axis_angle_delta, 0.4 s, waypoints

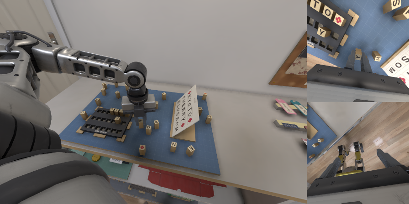R 290 -170 264, 0 0 -100, 0 -100 0, 110. L 328 281 60, 0 0 -100, 70 -71 0, 17. Base. Head 37 40. Camera 108 51 432, 61 46 -65, 60 -80 0

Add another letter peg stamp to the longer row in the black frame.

right position: 0.0 0.0 0.0
left position: -0.2 1.1 3.8; rotation: -0.05 0.03 -1.00 6.3; gripper: 0.0
base: 0.0 0.0 0.0
